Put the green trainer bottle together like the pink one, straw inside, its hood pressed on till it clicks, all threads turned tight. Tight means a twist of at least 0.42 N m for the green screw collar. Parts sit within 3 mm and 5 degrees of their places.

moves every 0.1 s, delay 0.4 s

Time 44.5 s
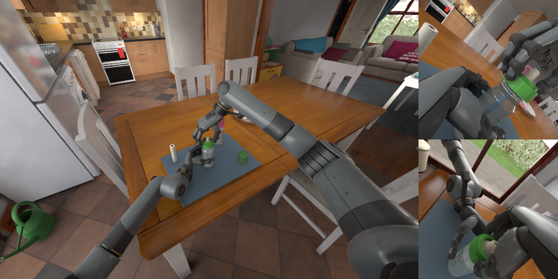C540 R499606372500600500404500472047t517515623i526578625m506578624r487542557e572572312 L499627372587514547547500412063t517493624i527412625m506416625r484416621e423621254 E493540

Lt500501500i500504500r500499500
R500505500500502501500 Li500504500
R500505501500513501500 Li500505500
R501505501499527500500e525506490 Li500505500
R501504500499539500500e532508485 Lt500489499i500506499m500504499r500502500
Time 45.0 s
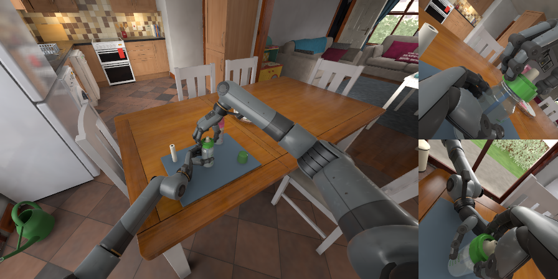C540 R499606372500600500404500472047t517515623i526578625m506578624r487542557e571572312 L499627372587514547547501412054t517489624i527417625m506420625r484420621e423621254 E493540

R500504500500546501500 Lt502466493i499517497m500510498r500505499
R500504500500543501500 Lt505447482i498528492m500516496r501508499
R499504500500534501500 Lt506445478i497532490m500517496r501509499
R499504500500520501500 Lt507444476i497535488m500520494
Li497535488
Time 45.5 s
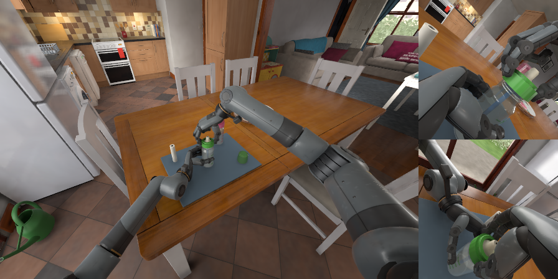C540 R499607373501600500400501507047t517515623i526578625m506578625r487542557e580574308 L499627372587514547547500412053t517490624i526422625m506420625r484420621e423621254 E493540

hold
Lr501509499
R500503500
R500499500500500499500
R500494500500498499500
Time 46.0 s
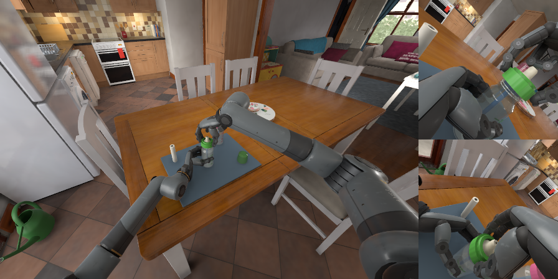C540 R499607373499600500416499555047t517515623i526578625m506578625r487542557e587577304 L499627372587514547547500412047t517485624i526422625m506421624r485421621e423621254 E493540

R500493500500490500500
R501494500500482500500
R500496500500476500500
R500497500500472500500
R500497500500470500500
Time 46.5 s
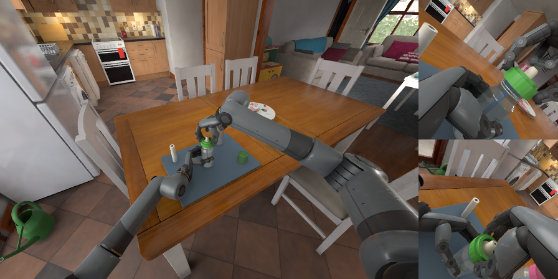C540 R499605372500600500414500552047t517515623i526578625m506578625r487542557e587576304 L499627372587514547547500412047t517486624i526422625m506422624r485421621e423621253 E493540

R500497500500470500500
R499497499500471500500
R500498500500474500500
R500500500501483500500
R500502500501491499500
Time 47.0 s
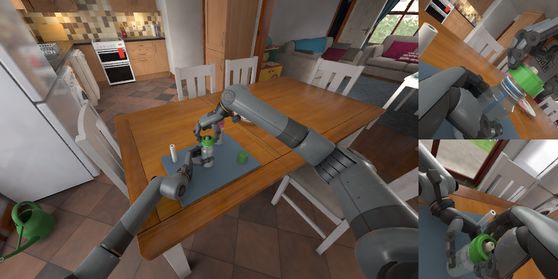C540 R499603372500600500400500505047t517515623i526578625m506578625r487542557e581573308 L499627372587514547547500412047t517486624i526422625m506422624r485421621e423621253 E493540

R500501500500496499500
hold
hold
hold
R500503500
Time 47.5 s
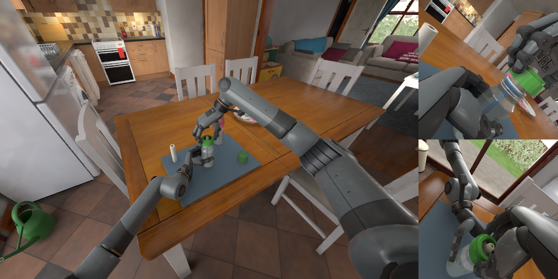C540 R499603372500600500404500471047t517515623i526578625m506578625r487542557e572570312 L499627372587514547547500412047t517486624i526422625m506422624r485421621e423621253 E493540

R499506500
R499507500
R500507500
R500508500
R500509500
R500507500
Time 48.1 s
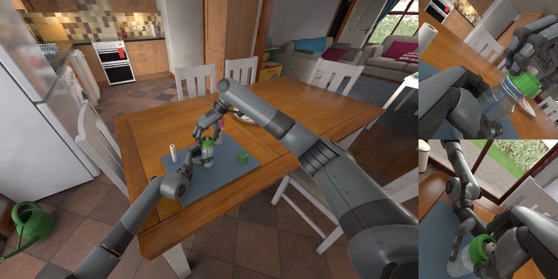C540 R499605372500600500404500471047t517515623i526578625m506578625r487542557e572571312 L499627372587514547547500412047t517486624i526422625m506422624r485421621e423621253 E493540

hold
hold
R501505501499514500500
R501505501499529500500
R501505501499540500500e532508486
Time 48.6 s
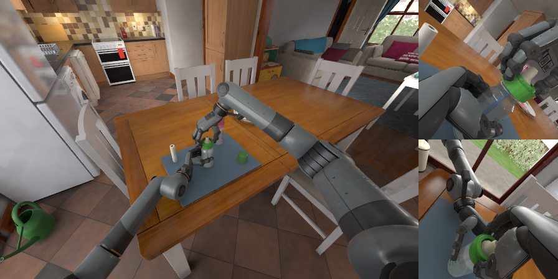C540 R499607372500600500404500471047t517514623i526578625m506577624r487542557e572572312 L499627372587515547547501412047t517485624i526422625m506421624r485421621e423621254 E493540

R501505502499546500500
R500502501500543501500
R500502500500534501500
R500501500500520500500
R500501501
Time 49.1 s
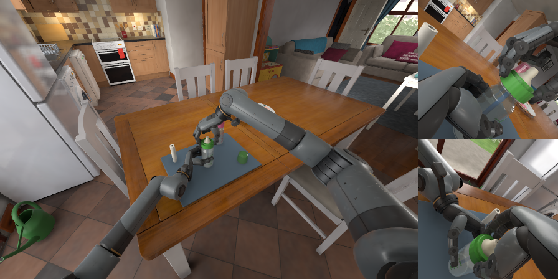C540 R499608372500600500401500516047t517514623i526578625m506577624r487542557e580574308 L499627372587514547547500412047t517485624i526422625m506421624r485421621e422620254 E493540

hold
hold
R500501501500515500500
R500501501500531500500
R500502501500543500500
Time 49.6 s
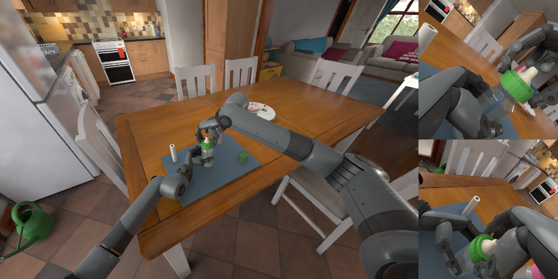C540 R499608372500600500416500555047t517514623i526578625m506577624r487542557e587576304 L499627372587514546547500412047t517485624i526422625m506421624r485421621e423620254 E493540

R500502501500550500500 Lt508445475r500510498
R500502501500553500500
R501502502500555500500
R501502502500555500500
R501502501500553499500e455503511
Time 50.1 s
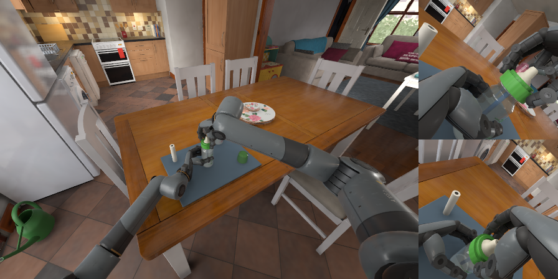C540 R499608373500600500452500587047t517514623i526578625m506577624r487542557e586578303 L499627372587515547547500412047t517485624i526422625m506421624r485421621e422620254 E493540

R501502500499547499500
R500502500499540499500e466492509
R499502500500536499500e481462517
R500503500499540499500e484433521
R502503500499547500500e473430516
